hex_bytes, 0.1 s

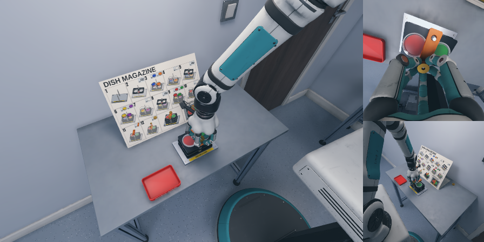R 76 575 372, 0 100 0, 99 0 -13, 24, tips 0 -20 147, 20 -7 148, 12 16 147, -12 16 147, -20 -6 148. Base. Camera 687, 0 78 62, 100 0 0

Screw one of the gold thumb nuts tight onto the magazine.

7F67F67FA801801682D9180080080080F7FC7FF8008008007FB8147FC7EE7FC800800800800
